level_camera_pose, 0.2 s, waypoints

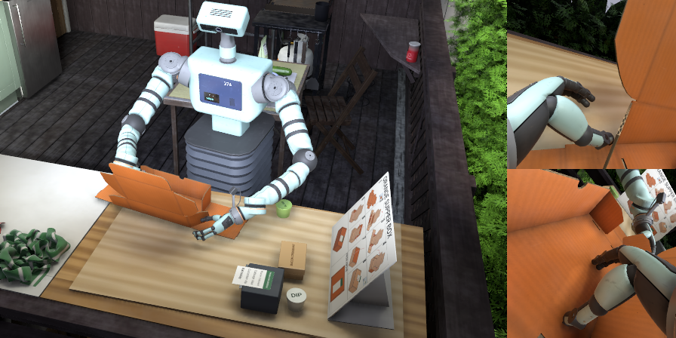R -306 1241 1571, 2 100 -2, 97 -3 -23, 81, tips 13 -8 102, 18 89 104, 4 90 105. L -137 1213 1424, -88 38 28, 27 -10 96, 55, tips 12 -6 104, 18 -74 105, 4 -73 105. Base. Camera 1263, 2 56 83, 100 -4 0
R424810643502600498597497477081t500500500i500500500m500500500 L466803606412538528527490596055t500500500i500500500m500500500 B500500500

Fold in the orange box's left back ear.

R424813643500600500598500478081t498502500m503505500 L459802612415538538537490592053t501498500i500502500m500502500
